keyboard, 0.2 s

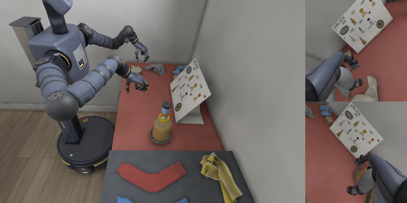R -45 568 686, 0 100 0, 96 0 29, 74, tips 15 2 124, 24 91 126, 7 91 126, -10 40 66, -21 39 60. L -35 603 1090, -1 100 0, -99 0 17, 34, tips 16 -21 124, 24 -70 125, 7 -71 125, -10 -40 66, -21 -39 60. Base. Camera 1572, 6 69 72, 100 -8 0

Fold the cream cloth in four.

L> d4 f20 w8 e2 x4 thumb -1 -2 0
